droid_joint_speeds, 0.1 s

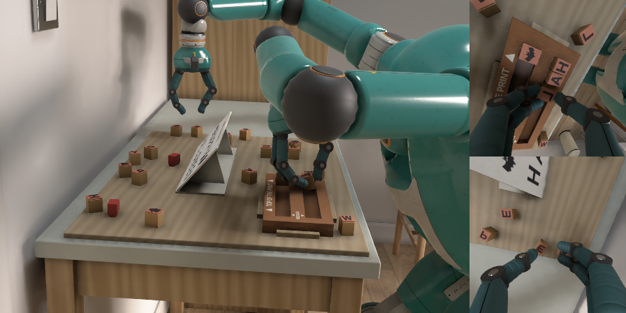R joints 136 88 -99 96 108 -87 27, 535 -348 87, 0 0 -100, 99 11 0, 30, tips 0 -24 146, 12 23 147, -12 23 147. L joints 114 57 -63 124 -65 98 -73, 335 91 56, -29 5 -96, -94 -20 28, 17, tips 0 18 145, 12 -19 146, -12 -14 146. Torso joints 321. Base. Camera 559 1097 382, -9 -96 -28, -100 8 3

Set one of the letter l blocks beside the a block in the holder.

[0.00, -0.01, 0.00, -0.01, 0.00, 0.00, -0.01, 0.76, 0.000, 0.000, 0.000, 0.000, 0.000, 0.000, 0.000, 0.000, 0.000, 0.08, 0.08, 0.02, 0.44, -0.40, -0.12, 0.32, 0.90, 0.000, 0.000, 0.000, 0.000, 0.000, 0.000, 0.000, 0.000, 0.000, 0.000, 0.000, 0.000, 0.00]
